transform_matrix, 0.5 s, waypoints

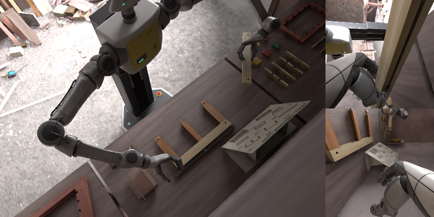R 626 -370 232, 78 -7 -62, 9 100 0, 59, tips 12 13 134, 25 88 135, 7 88 135, -11 89 131. L 498 460 152, 41 -65 -64, 84 54 0, 41, tips 14 -23 134, 25 -79 136, 7 -80 135, -11 -73 131. Base. Camera 825 -526 1388, -36 29 -89, 74 67 -8
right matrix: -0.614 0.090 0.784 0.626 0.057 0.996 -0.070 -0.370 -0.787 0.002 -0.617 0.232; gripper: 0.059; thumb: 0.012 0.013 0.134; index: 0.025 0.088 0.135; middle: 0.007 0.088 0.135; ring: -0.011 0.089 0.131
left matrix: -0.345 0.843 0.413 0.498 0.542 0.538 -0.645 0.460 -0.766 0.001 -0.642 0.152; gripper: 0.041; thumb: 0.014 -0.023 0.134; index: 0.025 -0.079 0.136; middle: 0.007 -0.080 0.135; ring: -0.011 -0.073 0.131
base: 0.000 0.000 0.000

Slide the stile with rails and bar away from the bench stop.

right matrix: -0.614 0.090 0.784 0.629 0.057 0.996 -0.070 -0.370 -0.787 0.002 -0.617 0.231; thumb: 0.013 0.013 0.134; middle: 0.006 0.088 0.135
left matrix: -0.345 0.843 0.413 0.500 0.543 0.538 -0.644 0.460 -0.765 0.002 -0.644 0.151; gripper: 0.026; thumb: 0.019 -0.056 0.124; index: 0.023 -0.059 0.130; middle: 0.006 -0.067 0.132
base: -0.015 0.000 -0.015
